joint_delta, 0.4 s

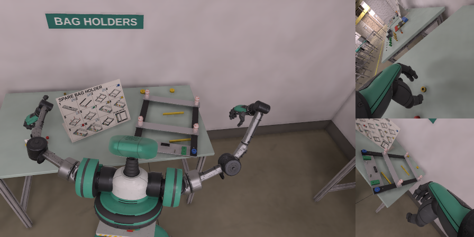R joints 129 66 -51 55 90 -116 -36, 475 -521 356, 0 1 -100, 83 56 1, 45, tips 15 17 124, 21 76 125, 4 76 125, -13 77 122, -28 79 109. L joints 128 73 -116 64 61 -91 95, 505 686 58, 0 1 -100, 26 -97 -1, 45, tips 15 -17 124, 24 -77 125, 6 -77 125, -10 -41 66, -21 -39 59. Torso joints 131. Base. Camera -580 -136 1401, 70 -4 -72, 6 -99 11

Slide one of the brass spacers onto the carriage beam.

R500500500501500500500500 L493500501499502506503501t500501500m500500500r500500500l500500499 B500500500
